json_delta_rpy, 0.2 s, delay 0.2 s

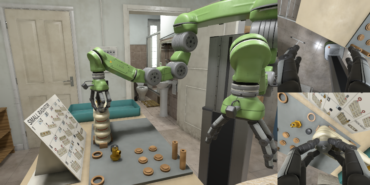R 571 -343 212, 0 0 -100, 17 -99 0, 20, tips 19 -18 146, 18 18 145, -18 19 146, -18 -19 146. L 460 252 210, 0 0 -100, 0 -100 0, 126, tips 18 74 147, 18 -74 147, -18 -74 147, -18 74 147. Base. Camera 925 391 458, -62 -75 -21, -77 64 -2

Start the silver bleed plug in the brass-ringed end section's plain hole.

{"right": {"position": {"x": 1.2, "y": -0.7, "z": 0.2}, "rotation": {"roll": 0.0, "pitch": -0.1, "yaw": 0.9}, "grip": 0.20, "thumb": {"thumb_x": 0.1, "thumb_y": -1.2, "thumb_z": 0.1}, "index": {"index_x": 0.0, "index_y": 2.0, "index_z": 0.3}, "middle": {"middle_x": 0.0, "middle_y": 2.0, "middle_z": 0.3}, "ring": {"ring_x": 0.0, "ring_y": -1.8, "ring_z": 0.2}}}
